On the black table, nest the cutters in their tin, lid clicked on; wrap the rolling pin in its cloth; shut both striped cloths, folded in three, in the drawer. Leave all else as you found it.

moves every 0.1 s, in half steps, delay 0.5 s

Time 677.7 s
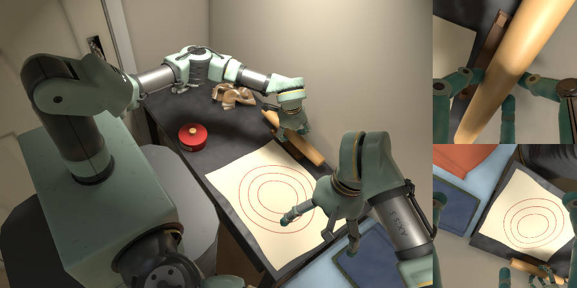C553 R556661321500600500445500584142t500418647i571541647m429541647e569618254 L565710423525595517491485598036t500525645i529481647m482495643e483649433

L495496497t500496498i484511494m505497499
L491496492499500502500t500495498i483512493m506497499
L486494481498500503500i482512493m507497498
L478494471497500505500t500495498i482513493
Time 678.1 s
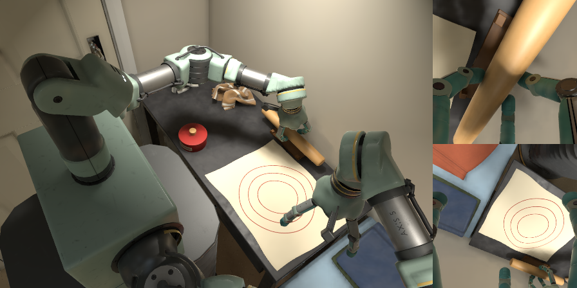C553 R556661321500600500445500584142t500418647i571541647m429541647e569618254 L565709423525595517491485598036t500525645i529482647m482495643e483649433

L473492458496500507500
L468494450496500507500
L465494444494500508500
L467494437494500508500
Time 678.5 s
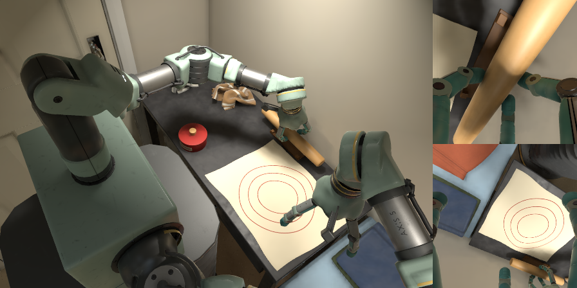C553 R556661321500600500445500584142t500418647i571541647m429541647e569618254 L565709422525595517491485598036t500525644i529482647m482495642e483649433

L468496433493500510500
L471496428493500510500
L471498424492500512500
L474498420493500510500
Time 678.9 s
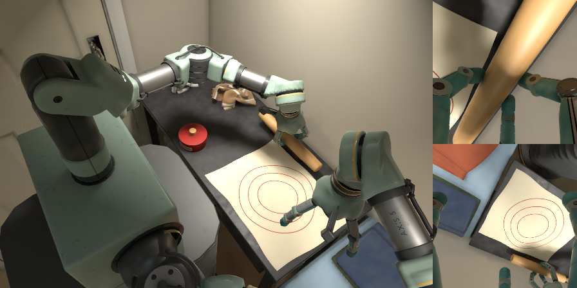C553 R556661321500600500445500584142t500418647i571541647m429541647e569618254 L562709417523596515492486599036t500525644i530482647m482495642e483648433

L472498419492500512500
L473500417492500512500
L472500419492500512500
L472500419492500512500
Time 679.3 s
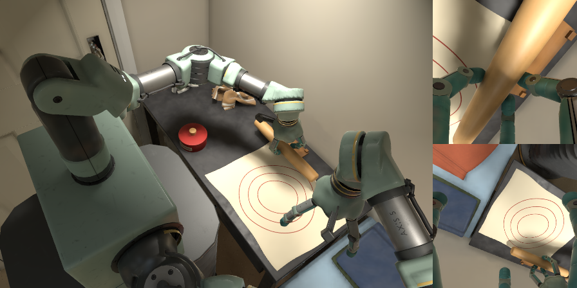C553 R556661321500600500445500584142t500418647i571541647m429541647e569618254 L557709406517598512492489599036t500525644i530482647m482495642e484648432

L472498419492500509500
L472498419492500509500
L474498420492502509500
L475498419492502512500
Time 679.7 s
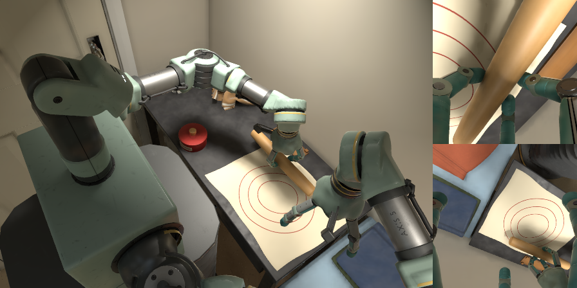C553 R556661321500600500445500584142t500418647i571541647m429541647e569618254 L553709393512599508493493599036t500525644i530482647m482495642e487648429

L476500424493502510500
L479502431493500510500
L480506446
L485510464497500505500
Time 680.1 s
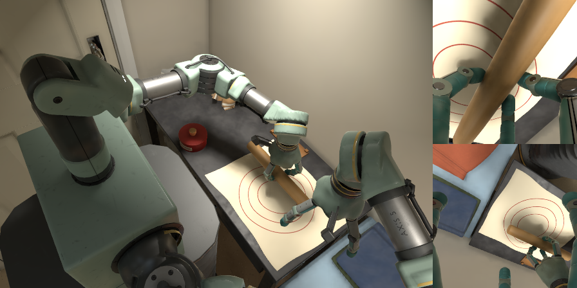C553 R556661321500600500445500584142t500418647i571541647m429541647e569618254 L550710383507600505493496600036t500525644i529482647m482495642e491650424

L490514479
L494516491
L495518497
L496518499i482514492m506496499
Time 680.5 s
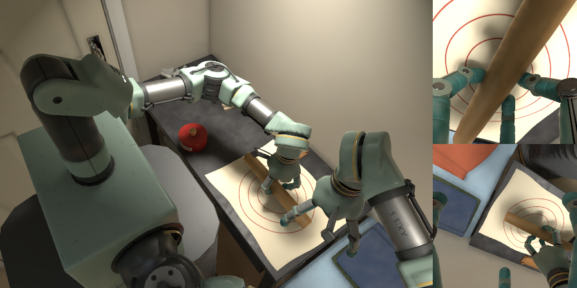C553 R556661321500600500445500584142t500418647i571541647m429541647e569618254 L547710371502600501494499600036t500525644i529482647m482495642e495651419

L496516499
L497510501
L497506501
hold
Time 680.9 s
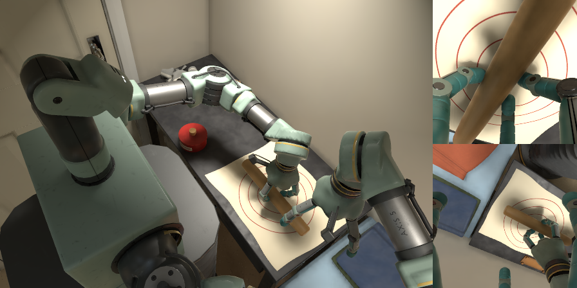C553 R556661321500600500445500584142t500418647i571541647m429541647e569618254 L545713366499600500494500600036t500525644i529482647m482495642e496653416

hold
hold
hold
hold
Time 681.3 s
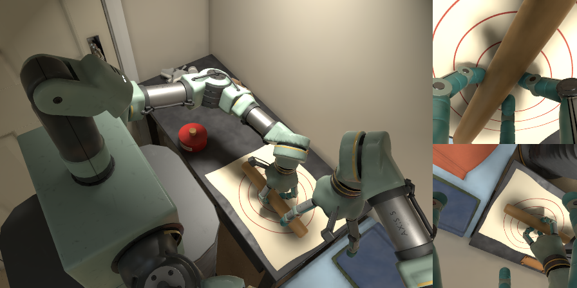C553 R556661321500600500445500584142t500418647i571541647m429541647e569618254 L545716366499600500494500600036t500525644i530482647m482495642e495655416

L496498502
hold
L496500502
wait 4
L497498501t500497499i491507497m503498499
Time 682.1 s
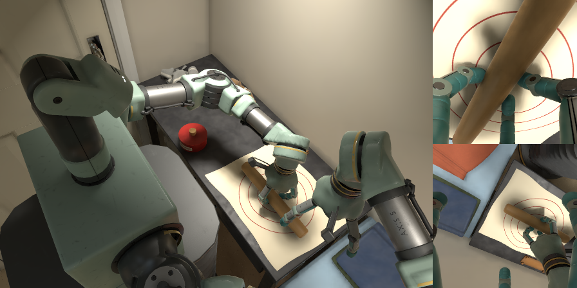C553 R556661321500600500445500584142t500418647i571541647m429541647e569618254 L545716366499600500494500600036t500525644i530482647m482495642e495656416

Lt500499500i499500500m501500500
Lt500502500i501499500m499499500
Lt500503500i502499500m497498501
Lt500503500m497498500
hold
